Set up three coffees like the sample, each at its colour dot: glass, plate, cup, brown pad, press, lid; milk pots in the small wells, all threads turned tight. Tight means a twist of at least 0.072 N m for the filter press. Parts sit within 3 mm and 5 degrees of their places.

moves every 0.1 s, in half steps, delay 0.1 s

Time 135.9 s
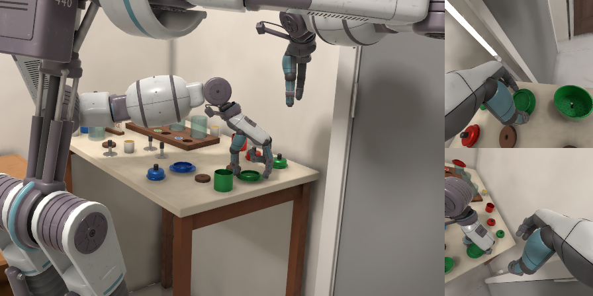C517 R547579627500600500524500597072t522512653i534604655m510604654e595510499 L524638641500600500402500519041t521484654i521400655m508446593e388597634

Lt500494499
L500504500t501492499i501506499m500500496
Lt501491499i501507499m500500496
Lt501490499i501508499m500500496
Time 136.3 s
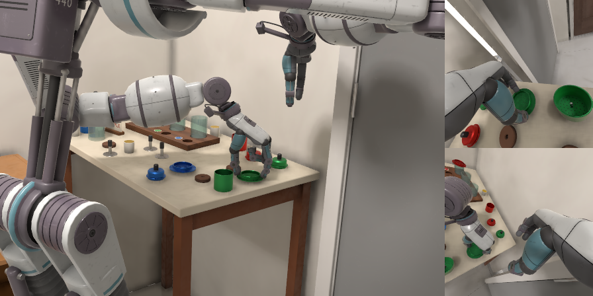C517 R547579627500600500524500597072t522512653i534604655m510604654e595510499 L524638641500600500402500519035t521481653i522405654m508446588e388597634

Lt501489499i501509499m500500496
Lt500488499i501510499m500500496
Lt500487499i501511499m500500496
hold
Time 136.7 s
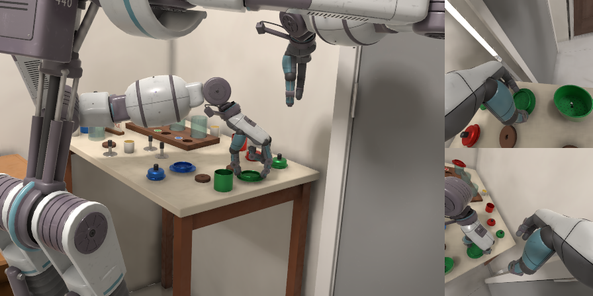C517 R547579627500600500524500597072t522512653i534604655m510604654e595510499 L524638641500600500402500519035t521481653i522405654m509446583e388597634

L500496500i501512499m500499497
L497482504
L490462521500498500500
L475446546500492500500
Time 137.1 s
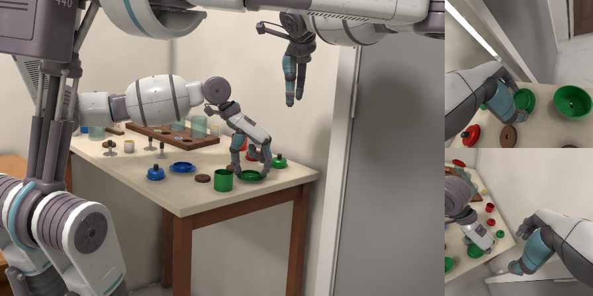C517 R547579627500600500524500597072t522512653i534604655m510604654e595510499 L524636641500600500402500519034t521479653i521405655m509445579e387596635

L461444572500486500500
L449456590500482502500
L445468600498482502500
L443474601500482500500
